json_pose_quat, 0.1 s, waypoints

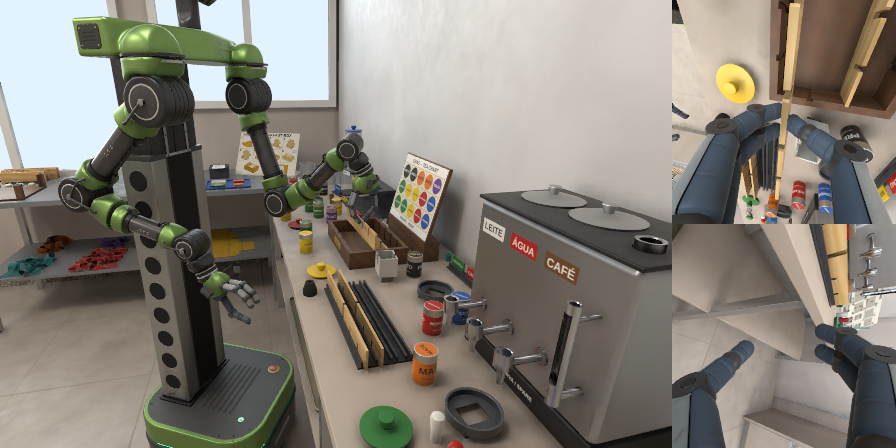R 285 -245 787, 88 -18 -43, 40 -21 89, 61, tips 0 -40 145, 12 39 146, -12 39 146. L 502 130 944, -9 -20 -98, 86 48 -18, 0, tips 0 9 144, 12 -8 146, -12 -8 146. Base. Camera 762 -1048 1358, -26 90 -34, 96 28 0
{"right": {"position": [0.285, -0.245, 0.787], "rotation": [0.389, 0.688, 0.493, 0.364], "gripper": 0.061, "thumb": [0.000, -0.040, 0.145], "index": [0.012, 0.039, 0.146], "middle": [-0.012, 0.039, 0.146]}, "left": {"position": [0.502, 0.130, 0.944], "rotation": [0.012, 0.500, 0.859, -0.111], "gripper": 0.000, "thumb": [0.000, 0.009, 0.144], "index": [0.012, -0.008, 0.146], "middle": [-0.012, -0.008, 0.146]}, "base": [0.000, 0.000, 0.000]}

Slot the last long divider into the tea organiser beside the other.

{"right": {"position": [0.285, -0.246, 0.787], "rotation": [0.387, 0.687, 0.493, 0.369], "gripper": 0.062}, "left": {"position": [0.475, 0.212, 0.967], "rotation": [-0.007, 0.500, 0.858, -0.116], "thumb": [0.000, -0.013, 0.132], "index": [0.012, 0.010, 0.137], "middle": [-0.012, 0.011, 0.136]}, "base": [0.000, 0.000, 0.001]}
